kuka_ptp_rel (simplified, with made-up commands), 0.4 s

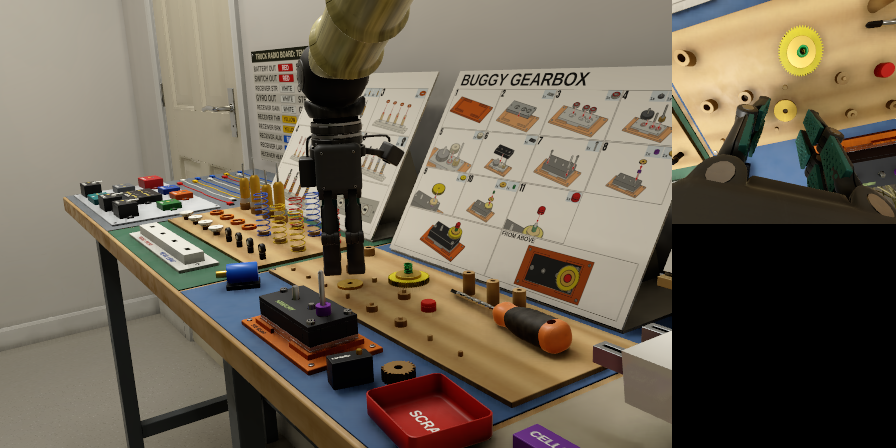R joints 99 18 61 78 -75 -66 -75, 853 -3 44, 0 1 -100, -76 -65 0, 46. Torso joints 710. Camera 213 -557 291, 73 64 -24, 65 -76 -6

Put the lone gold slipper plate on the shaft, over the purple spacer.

PTP_REL {A1 -1.49, A2 -0.06, A3 -0.01, A4 -1.13, A5 -0.86, A6 0.58, A7 -0.59}
